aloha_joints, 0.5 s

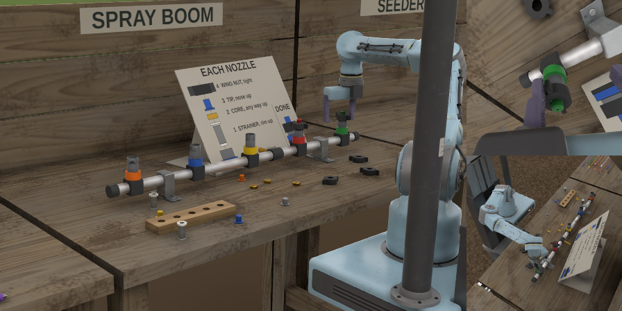R joints 64 65 76 67 152 -107 53, 579 -354 940, -1 -1 -100, 33 94 -2, 70. Torso joints 449. Base. Camera -745 1193 1375, 74 -62 -27, -64 -77 1
[1.116, 1.131, 1.331, 1.178, 2.651, -1.874, 0.932, 0.97, 0.449, 0.000, 0.000, 0.000]

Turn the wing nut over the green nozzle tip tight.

[1.042, 1.117, 1.299, 1.169, 2.672, -1.856, 0.975, 0.97, 0.449, 0.000, 0.000, 0.000]
